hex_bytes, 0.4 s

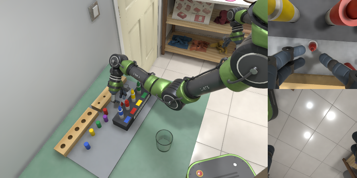R 564 854 1002, 0 100 0, -21 0 98, 126, tips 0 -75 146, 12 74 147, -12 74 147. L -144 867 667, 8 100 -2, -54 3 -84, 22, tips 0 20 145, 12 -20 147, -12 -19 147. Base. Camera 935, -6 76 65, 100 8 0

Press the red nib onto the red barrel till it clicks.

8008008008008008000008008008008008008008008008007E580098B800800800D5E8007DD80680081E80680081F800800800800
